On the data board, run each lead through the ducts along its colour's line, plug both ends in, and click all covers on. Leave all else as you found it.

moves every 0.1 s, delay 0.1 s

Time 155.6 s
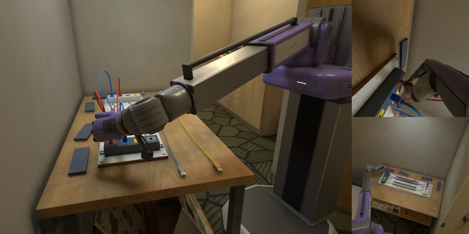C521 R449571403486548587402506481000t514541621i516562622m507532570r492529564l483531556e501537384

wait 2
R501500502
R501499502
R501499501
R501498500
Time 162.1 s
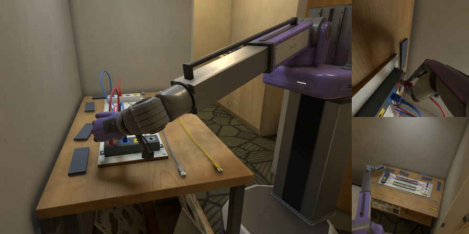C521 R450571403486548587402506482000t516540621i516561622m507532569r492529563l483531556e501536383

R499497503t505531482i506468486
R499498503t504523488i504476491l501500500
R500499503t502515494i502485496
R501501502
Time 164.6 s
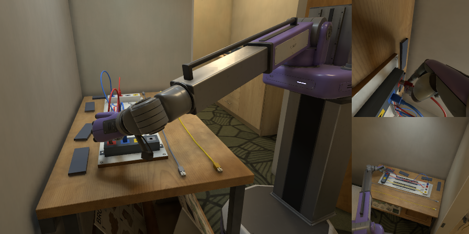C521 R449571403486548587402506481000t515540621i516562622m507532570r492529563l483531556e501537384

hold
hold
R501498500
hold
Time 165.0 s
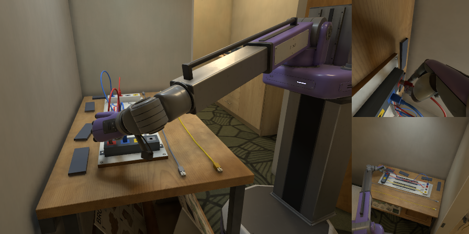C521 R449571403487548587402506481000t515540621i516562622m507532570r492529563l483531556e501537384

R501499500t506530482i506468486m500500499
R500500501t505523489i504476492
R500501501t503515494i502484496l501500500
R501501502t504516493i503482495
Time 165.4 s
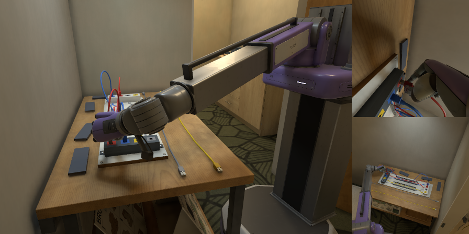C521 R449571403486548587402506481000t515540621i517562622m507532570r492529563l483531556e501536383

R501501502t505521490i503478493l500500501
R499500502t505525487i504475491
R498499502t506528485i505472489
Rt506531482i505468486
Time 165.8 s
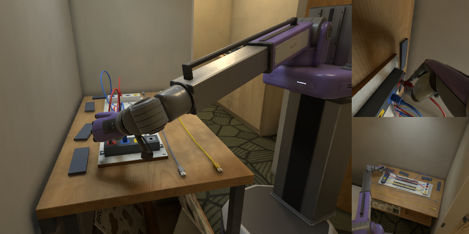C521 R449571403486548587402506482000t516540622i518561622m507532569r492529563l483531556e501537383

R500499502t506534479i505464483
R501498503t506531482i506468486
R500498503t506528485i505472489
R500500502t505520491i503480494l501500500
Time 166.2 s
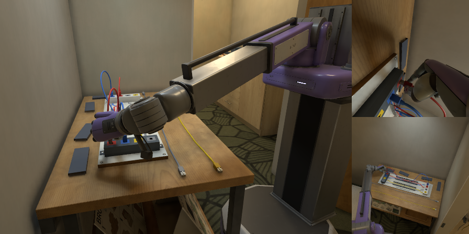C521 R449571404487548587402506481000t516540621i516561622m507532569r492529563l482531556e500536384

Rt504516493i502485496
R500501501
R500501502t504520490i503482494l501500501
R501501501t505524488i504478492
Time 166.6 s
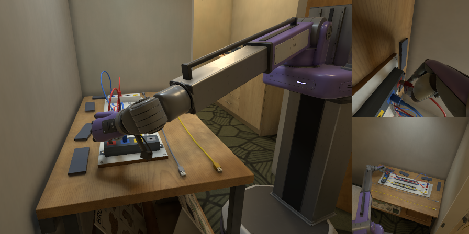C521 R449571404487548587402506482000t515539622i516561622m507532569r492529563l483531556e500537384

Rt506527486i505474490
R500498502t506530483i505470487
Rt505526487i503473490
R500499502t504519491i503482494l501500500
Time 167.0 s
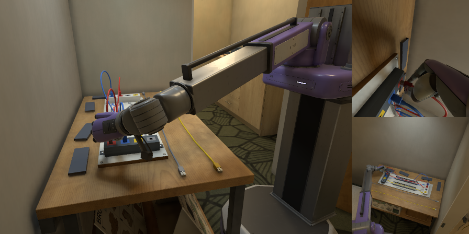C521 R449571404487548587402506482000t516540621i516561622m507532569r492529563l483531556e500537384

R501501501t504516493i502485496
R501501501l501500501
R501501501t504518492i502482495
R500502502t505521490i503479493
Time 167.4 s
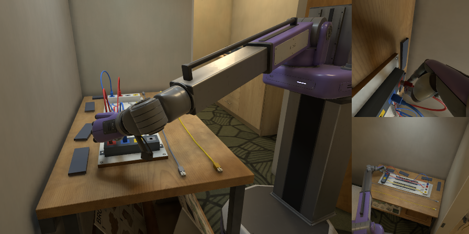C521 R449571404486548587402506481000t515539622i516562622m507532569r492529563l483531556e500537384

Rt506525487i504476491
R500502502t506529484i505472489
R500502501500500499500t507531482i506468487
Rt508534479i506464483
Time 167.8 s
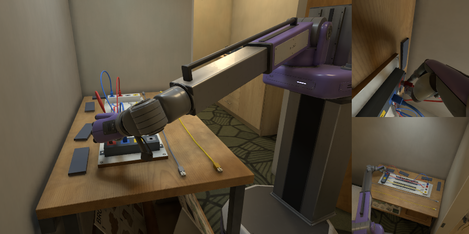C521 R449572404486548587402506481000t515540621i517561622m507532569r492529563l483531556e500537384

hold
Ri507465484
hold
R501500502
R500499502
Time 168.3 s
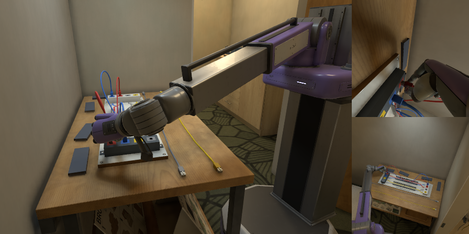C521 R449572404487548587402507481000t515540621i516561622m507532569r492529563l483531556e500537384

R500499502
R501499502
R501498500
hold
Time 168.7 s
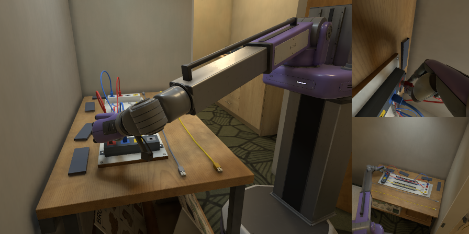C521 R449572404487548587402507481000t516540621i516561622m507532569r492529563l483531556e500537384

R500499501t507531482i506469487
R500500501t506524488i504477492l500501500
R500501501t504516493i502486496
Rt505518492i503483495
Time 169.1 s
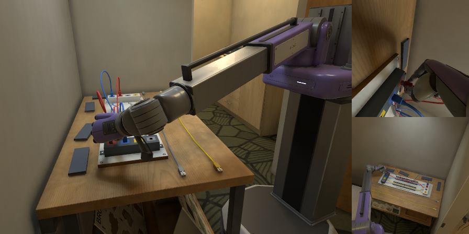C521 R449572403487548587402507481000t516540621i516561622m507532569r492529563l483531556e500537384

R500501501500500500500t506521490i504479493l501500501
Rt506525487i504475491
R498499502t507528485i505471489
Rt507531482i504467485
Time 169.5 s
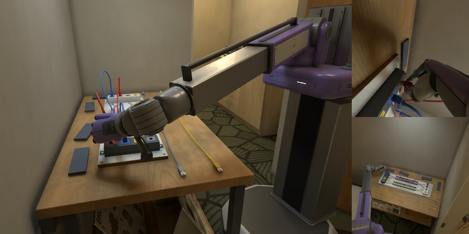C521 R449572403487547587402507481000t516540621i520562622m507532569r492529563l483531556e500537383

R500500501t507534480i504464483
R501498502t508535478i507466484
R500498503
R500499503t508528484i505473489
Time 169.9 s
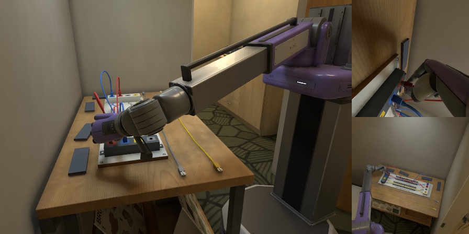C521 R449572404487547587402507481000t515539622i516561622m507532569r492529563l483531556e500537384

R500500502t506520490i503482494l501500500
R500501502t506520491
R500502502t507524488i504478492l501500501
R500501501t507527486i504474491
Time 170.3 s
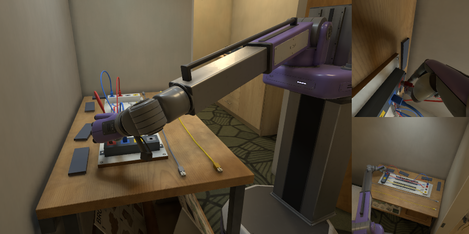C521 R449572404487547587402507481000t515539622i516561622m507532569r492529563l483531556e500537384

Rt508530483i505470488
R501500502t507532481i503465484
R502500502t508534479i505464483
R502499502i507466484
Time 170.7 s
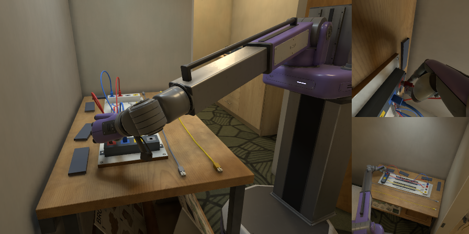C521 R449572404487548587402507481000t515540621i516561622m507532569r492529563l483531556e500537384

R502497502
R501498502
R500500502t507532482i506469487
Rt505524488i504478492
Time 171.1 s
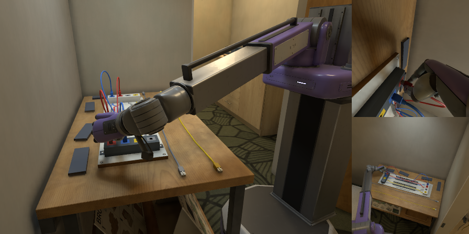C521 R449572404487548587402507481000t517539622i516561622m507532569r492529563l483531556e500537384

R500501501t504518492i502485496l501500500
R500502501t505522489i503480493
Rt505525487i503475491l500500501
R501500500t506528485i505472489
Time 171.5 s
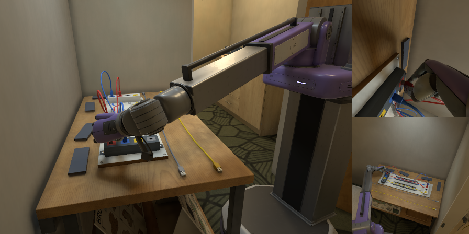C521 R449572404487547587402507481000t516540621i516562622m507532569r492529563l483531556e500537384

R501499500t507531482i506468486
R501500501t507534479i506464483l501500501
R500501502
Ri507465484
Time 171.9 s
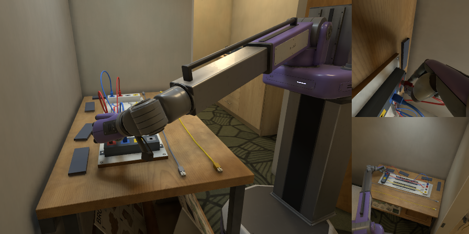C521 R449572404487547587402507481000t516540621i516561622m507532569r492529563l483531556e500537384

Ri507466484
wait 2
R500499501498500499500t506530483i506469487
R500499502495500499500t506527485i505473489
R500499502491500498500t506525487i505475491
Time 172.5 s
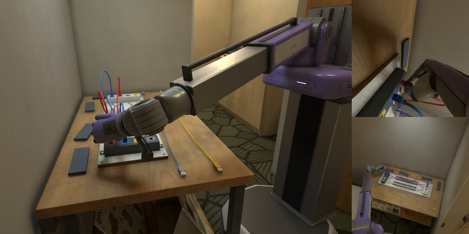C521 R449572404487548587402507481000t516540621i516561622m507532569r492529563l483531556e500537384

R500498502488500497500t505524488i504476491
R500498502486500497500t505523489i504477492
R500498503484500496500t505522489i504478492
R500498503483500496500t504521490
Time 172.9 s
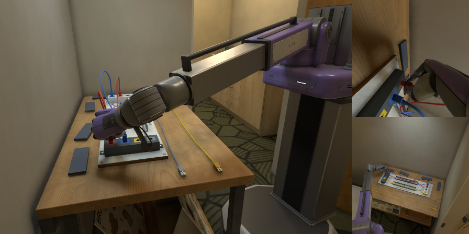C521 R449571404489561578402507480000t517540621i518562622m507532569r492529563l483531556e500531389

R500497503483500496500
R500497502485500497500t501521490i501477493
R500497502489500497500i502478493
R501498500492500498500
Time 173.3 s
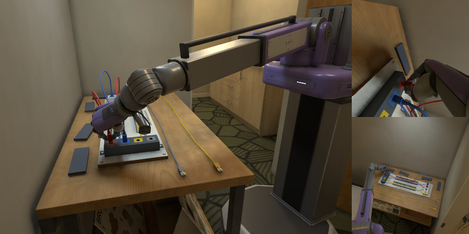C521 R449572404493577563403508479000t516540621i517562622m507532569r492529563l483531556e498525397

R501498500495500499500t503523489i504477492
R501498500
hold
hold
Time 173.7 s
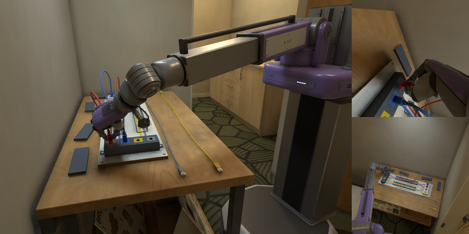C521 R449572404494582557403508478000t514540621i517562622m507532569r492529563l483531556e498523400

hold
R501501500t506532483i506467486m500500501
R502503500t507535479i507463483
R502506500t507536478i507462482
R502508500
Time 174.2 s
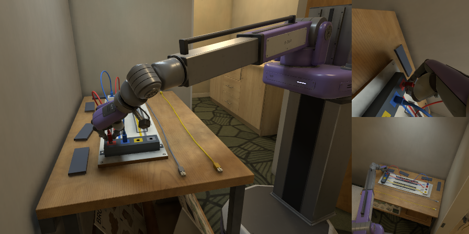C521 R449572404494582557403508478000t513541621i516562622m507532570r492529563l483531556e498523400

R501509500
R501511500
R501512501
R501513501
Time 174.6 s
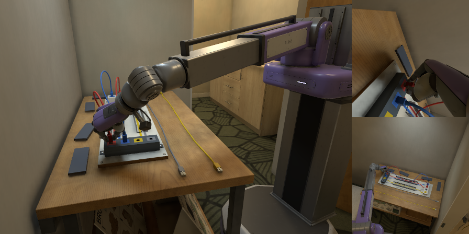C521 R449573404493582557403507478000t512542621i516562622m507533570r492529563l483531556e498524399

hold
hold
hold
hold
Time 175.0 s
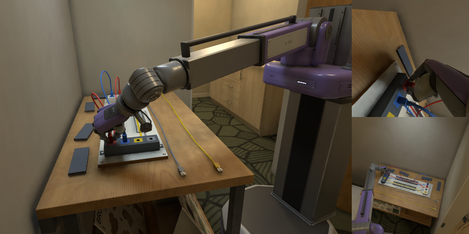C521 R450574403493582557403507478000t511542621i516563622m507533570r492529563l483531556e498525399

R500508503
R500506504
R500508504
R500510503
R500511503
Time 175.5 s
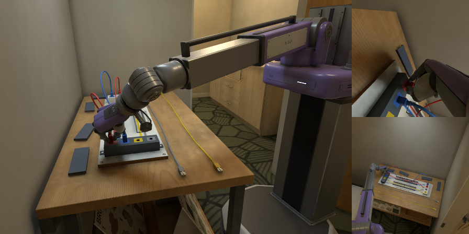C521 R450574404493582557403507478000t511542621i516562622m507533570r492529563l483531556e499525400

hold
hold
R500512503
R501514504
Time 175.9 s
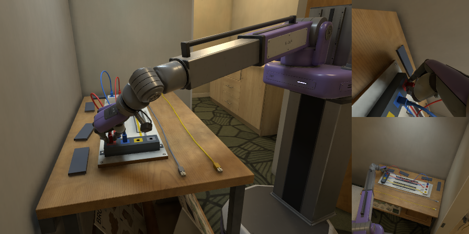C521 R450574403493582557403507478000t511542621i516563622m507533570r492529563l483531556e499525399

hold
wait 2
R500510503l500500501
R500506503t508530482i507465485m500500501r500500501l500500502
R500501503t505514493i503480494m500500506r499501506l501499505
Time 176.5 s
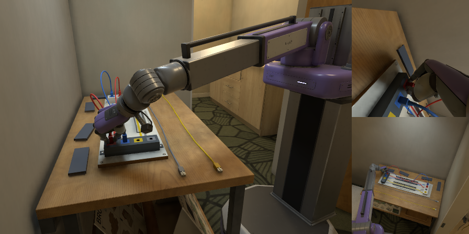C521 R450574404492582557403506478000t511541621i516562622m507533570r492529563l482531556e499526400

R500499503t504495500i501497500m499503513r500500509l500501511
R500497502t503489501i500503500m499502510r499502511l500501509
R501497502t503489501l500502508
Rt501491501m500502507r499502505l500501505
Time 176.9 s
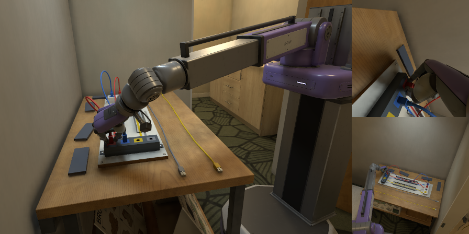C521 R449574404494582557403508478000t514537621i516563622m506534580r492529572l482531565e498525400

Rt500497500i499502500r500501503l500502506
R500498501l500502506
R502493497i500499500l500503506
R504487492i500499500
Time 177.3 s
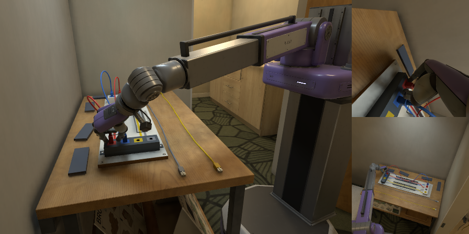C521 R450574404494582557403508478006t516531622i515566623m506536587r491531578l482532571e498524400

R508482487499500500500
R514479485498500500500l501500499
R529479489495500500500l501499498
R543481495492500501500
